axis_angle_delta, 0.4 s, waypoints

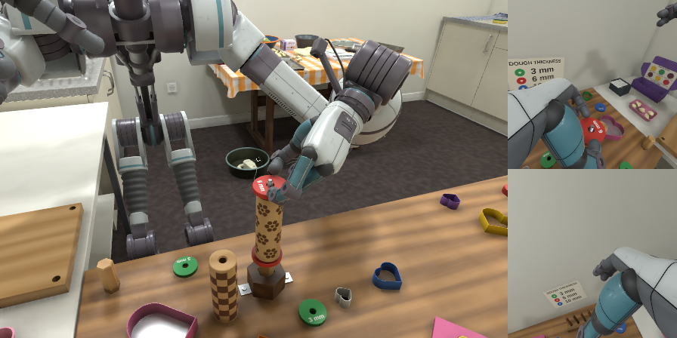R 652 -79 467, 35 69 -63, 90 -43 4, 119, tips 21 -14 152, 30 130 154, 6 130 155. L 635 168 243, -26 -62 -74, -92 38 0, 30, tips 24 -24 134, 24 -92 136, 9 -56 79. Camera 1022 5 539, -80 28 -54, 32 95 1

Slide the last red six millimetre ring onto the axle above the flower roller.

right position: 0.0 0.0 0.0
left position: 0.0 0.0 -0.4; gripper: 1.4; thumb: 0.0 -1.3 -0.5; index: 0.2 1.4 -0.5; middle: 0.0 0.0 0.0
